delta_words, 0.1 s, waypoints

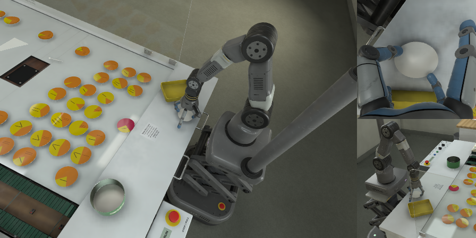R 167 787 590, 1 100 0, -92 1 38, 62, tips 0 -38 118, 85 0 117, 0 38 118, -87 0 116. Camera 803, 14 81 57, 99 -17 0

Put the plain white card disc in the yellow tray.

R up 7 away 1 tipleft 1 close 15t500510497i497500502m500485496r504500503
